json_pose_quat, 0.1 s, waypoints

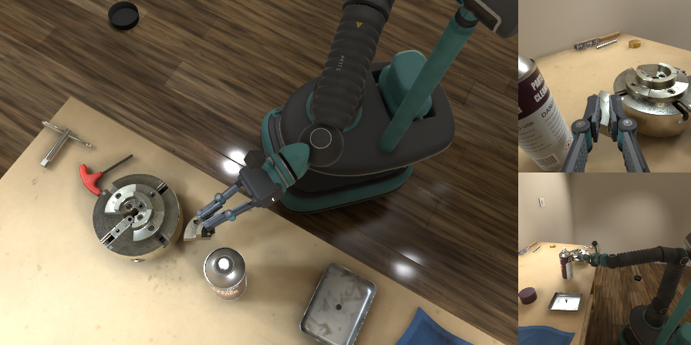R 505 409 960, 94 30 -19, 28 -95 -10, 10. Camera 491 653 1779, -10 -35 -93, -97 25 2
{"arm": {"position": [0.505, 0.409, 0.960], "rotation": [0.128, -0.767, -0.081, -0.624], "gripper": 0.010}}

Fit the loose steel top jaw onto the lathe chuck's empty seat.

{"arm": {"position": [0.515, 0.412, 0.968], "rotation": [0.158, -0.751, -0.117, -0.631], "gripper": 0.000}}
